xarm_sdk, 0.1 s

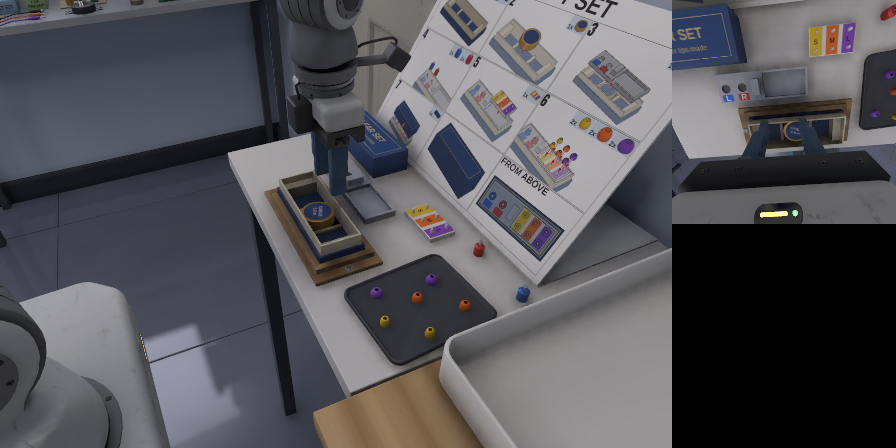R 453 157 63, 0 0 -100, -7 -100 0, 42. Camera 225 -323 417, 34 69 -64, 89 -46 -2
arm.set_servo_cartesian([453.1, 156.5, 62.8, -180.0, -0.2, -3.8])
arm.set_gripper_position(324)

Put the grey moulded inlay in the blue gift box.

arm.set_servo_cartesian([490.8, 180.2, 60.9, -179.9, -0.3, -3.8])
arm.set_gripper_position(263)
